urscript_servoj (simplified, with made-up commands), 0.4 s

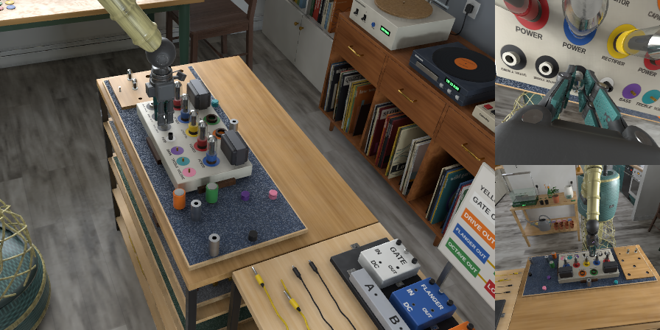R joints 150 10 -26 114 8 -34 -12, 607 -496 107, 1 -1 -100, -37 -93 1, 16. Torso joints 597. Base. Camera -236 -1509 1096, 59 46 -67, 67 -74 8
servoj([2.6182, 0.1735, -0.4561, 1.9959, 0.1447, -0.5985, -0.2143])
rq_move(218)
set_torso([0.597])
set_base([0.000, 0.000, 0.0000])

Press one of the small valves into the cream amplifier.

servoj([2.6227, 0.1725, -0.4568, 2.0006, 0.1439, -0.5963, -0.2142])
rq_move(181)
set_torso([0.596])
set_base([0.000, 0.000, 0.0001])
